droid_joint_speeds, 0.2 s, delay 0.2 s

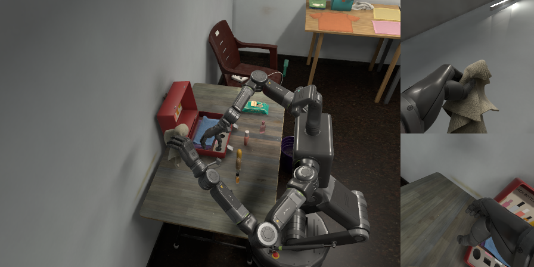R joints 109 32 -99 107 66 -61 79, 523 -20 932, -3 20 -98, 99 17 0, 63, tips 15 7 124, 21 86 125, 4 86 125, -12 86 121, -28 89 109. L joints 82 64 -50 98 -20 -1 95, 621 275 1261, 91 -39 -16, -7 23 -97, 0, tips 37 -56 116, 17 -61 126, 5 -46 121, -12 -50 122, -27 -52 109. Torso joints 215. Base. Camera 248 1167 2257, 19 -68 -71, -97 -23 -4

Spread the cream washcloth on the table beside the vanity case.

[0.00, 0.00, 0.00, 0.00, 0.00, 0.00, 0.00, 0.34, 0.000, 0.000, 0.000, 0.000, 0.000, 0.000, 0.000, 0.000, 0.000, 0.000, 0.000, 0.000, 0.000, 0.000, 0.000, 0.83, 0.01, -1.03, -0.04, 0.50, -0.23, -0.13, 1.00, 0.000, 0.000, 0.000, 0.000, 0.000, 0.000, 0.000, 0.000, 0.000, 0.000, 0.000, 0.000, 0.000, 0.000, 0.000, 0.000, 0.000, 0.000, 0.00]
